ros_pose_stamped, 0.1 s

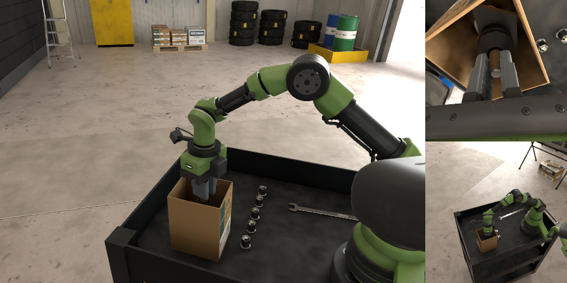R 375 84 1030, 0 0 -100, -11 -99 0, 14. Camera 88 532 1445, 45 -75 -48, -85 -52 2
pose: {position: {x: 0.3746, y: 0.0837, z: 1.0301}, orientation: {x: 0.998, y: -0.057, z: 0.001, w: 0.002}}
gripper: {position: 0.0142}

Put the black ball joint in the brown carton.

pose: {position: {x: 0.3743, y: 0.0842, z: 0.9948}, orientation: {x: 0.998, y: -0.057, z: 0.000, w: 0.002}}
gripper: {position: 0.0000}
